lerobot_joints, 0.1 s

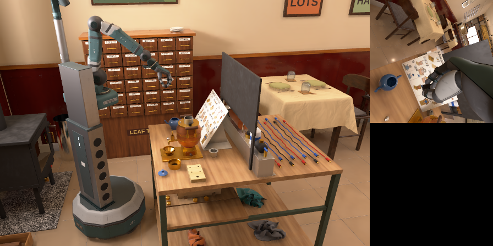R joints 48 -1 132 8 -30, 359 -335 343, -13 -30 -94, 91 -41 0, 11, tips 15 32 124, 22 59 126, 4 58 125. Torso joints 703. Base. Camera -1018 -1696 974, 68 59 -43, 65 -76 -1
{"j1.pos": 47.7, "j2.pos": -1.3, "j3.pos": 131.9, "j4.pos": 8.3, "j5.pos": -30.3, "grip.pos": 12, "thumb_x.pos": 15.0, "thumb_y.pos": 32.5, "thumb_z.pos": 124.1, "index_x.pos": 21.5, "index_y.pos": 58.9, "index_z.pos": 125.6, "middle_x.pos": 3.7, "middle_y.pos": 58.4, "middle_z.pos": 125.3, "t1.pos": 702.8, "forward.pos": 0.0, "left.pos": 0.0, "turn_left.pos": 0.0}

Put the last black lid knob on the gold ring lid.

{"j1.pos": 47.7, "j2.pos": -1.3, "j3.pos": 131.9, "j4.pos": 8.3, "j5.pos": -30.3, "grip.pos": 0, "thumb_x.pos": 15.4, "thumb_y.pos": 39.6, "thumb_z.pos": 122.3, "index_x.pos": 20.9, "index_y.pos": 54.9, "index_z.pos": 124.3, "middle_x.pos": 3.9, "middle_y.pos": 55.9, "middle_z.pos": 124.4, "t1.pos": 702.8, "forward.pos": -0.2, "left.pos": 0.0, "turn_left.pos": -4.7}
